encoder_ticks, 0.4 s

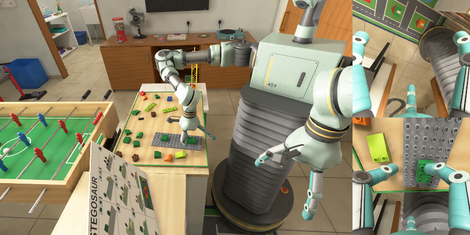R joints 83 59 -99 125 -131 96 35, 373 -279 63, 0 0 -100, -100 -5 0, 104, tips 0 -34 147, 30 17 147, -98 56 127. L joints 111 26 -98 81 -110 117 -74, 530 137 305, 0 0 -100, 0 -100 0, 142, tips 0 82 147, 71 -41 147, -71 -41 147. Torso joints 337. Base. Camera 894 92 708, -59 -51 -62, -62 78 -5
2989,2722,924,3470,563,3144,2446,104,0,-34,147,30,17,147,-98,56,127,3315,2342,937,2973,796,3375,1206,142,0,82,147,71,-41,147,-71,-41,147,337,0,0,2048

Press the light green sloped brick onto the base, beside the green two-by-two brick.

3003,2641,922,3330,605,3127,2293,105,0,-34,147,30,17,147,-98,56,127,3316,2342,938,2975,796,3375,1208,142,0,82,147,71,-41,147,-71,-41,147,337,0,0,2048
